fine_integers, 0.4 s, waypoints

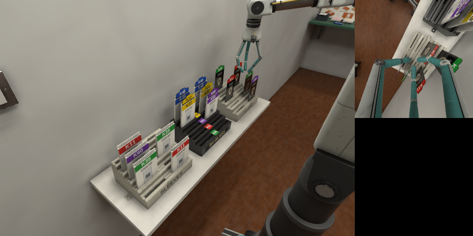R 444 -525 250, -4 0 -100, 100 0 -4, 21, tips 0 -17 199, 14 9 199, -15 8 200. Base. Camera 65 448 698, 51 -61 -60, -76 -65 0
44358,-52518,25013,-21990,-22037,463,2127,0,-1744,19900,1435,866,19928,-1472,832,19970,0,0,0

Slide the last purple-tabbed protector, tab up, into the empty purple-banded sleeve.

42358,-62000,21390,-22051,-22003,546,2184,0,-1780,19902,1433,894,19923,-1461,830,19974,2,4,-1
